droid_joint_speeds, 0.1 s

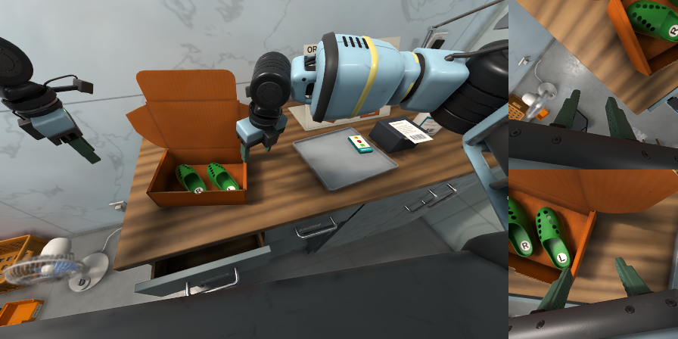R joints 126 26 -98 100 92 -78 48, 516 -64 149, 18 9 -98, 45 -90 0, 66. L joints 141 53 -115 90 106 -86 -18, 536 355 183, 1 -1 -100, -78 -62 0, 40. Torso joints 429. Base. Head -8 50. Camera 178 -11 482, 64 -9 -77, -14 -99 0

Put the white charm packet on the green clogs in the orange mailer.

[0.22, 0.64, -0.14, 0.41, 0.08, -0.04, -0.02, 0.40, 0.06, 0.02, 0.02, 0.02, 0.01, -0.04, 0.01, 0.63, -0.016, 0.000, 0.000, 0.00, 0.00, 0.00]
